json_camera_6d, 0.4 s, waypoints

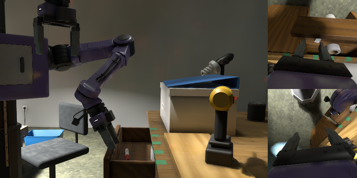R -217 -109 657, -1 100 9, 72 -5 69, 94. L -74 199 836, 44 90 4, 15 -12 98, 46. Camera 1100, 1 -100 -9
{"right": {"position": [-0.217, -0.109, 0.657], "rotation": [-0.691, -0.074, 0.719, 0.723, -0.053, 0.689], "gripper": 0.094}, "left": {"position": [-0.074, 0.199, 0.836], "rotation": [-0.883, 0.429, 0.188, 0.151, -0.119, 0.981], "gripper": 0.046}}

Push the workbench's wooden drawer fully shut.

{"right": {"position": [-0.217, -0.109, 0.656], "rotation": [-0.691, -0.074, 0.719, 0.723, -0.055, 0.689], "gripper": 0.094}, "left": {"position": [-0.137, 0.258, 0.831], "rotation": [-0.778, 0.621, 0.092, 0.032, -0.107, 0.994], "gripper": 0.046}}
